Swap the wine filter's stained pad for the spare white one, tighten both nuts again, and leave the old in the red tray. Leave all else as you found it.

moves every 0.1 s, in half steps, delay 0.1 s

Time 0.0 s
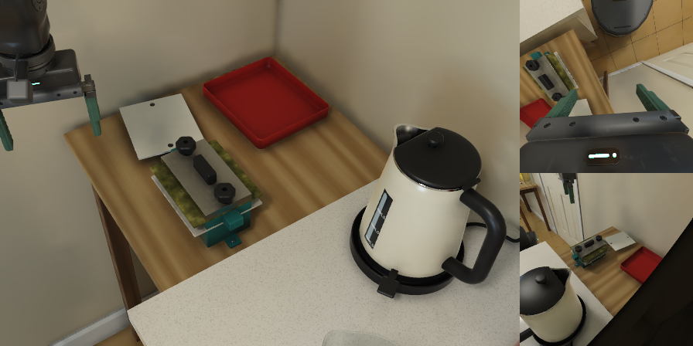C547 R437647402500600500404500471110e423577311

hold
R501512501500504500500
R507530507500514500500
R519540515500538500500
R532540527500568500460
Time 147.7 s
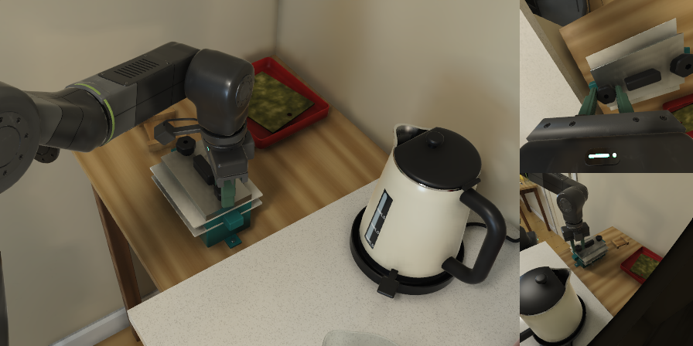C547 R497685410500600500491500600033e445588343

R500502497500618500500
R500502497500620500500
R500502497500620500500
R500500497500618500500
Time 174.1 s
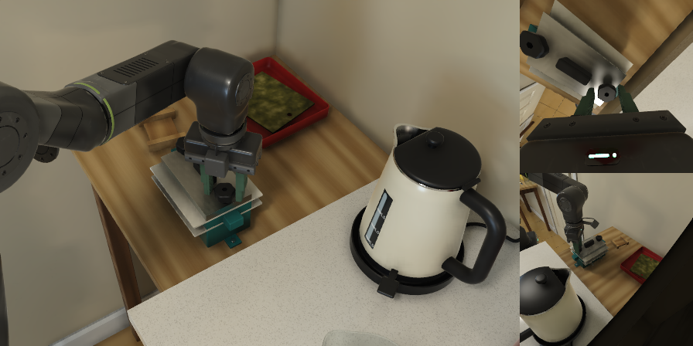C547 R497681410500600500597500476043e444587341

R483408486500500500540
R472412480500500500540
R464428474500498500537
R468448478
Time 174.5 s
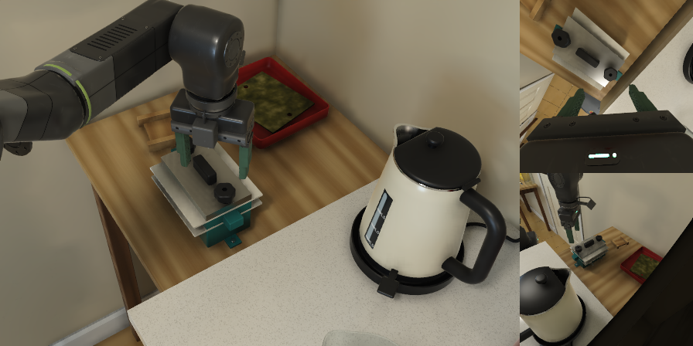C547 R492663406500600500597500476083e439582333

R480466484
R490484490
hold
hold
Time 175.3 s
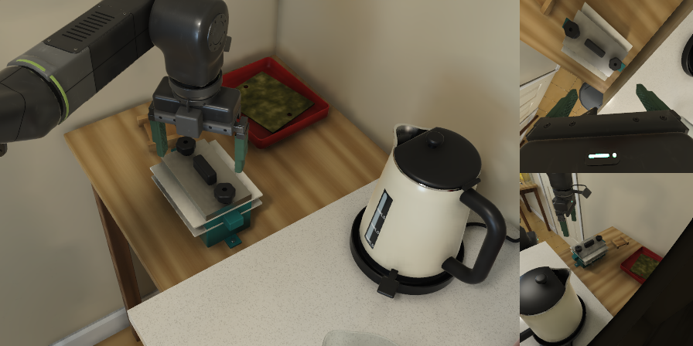C547 R489658404500600500597500477110e437581329

hold
hold
hold
hold
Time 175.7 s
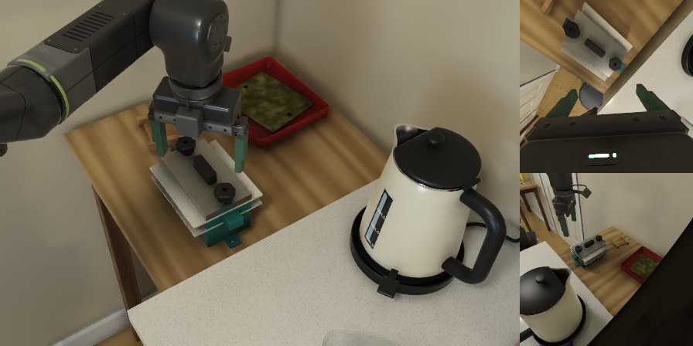C547 R489658404500600500597500477110e437581329

done
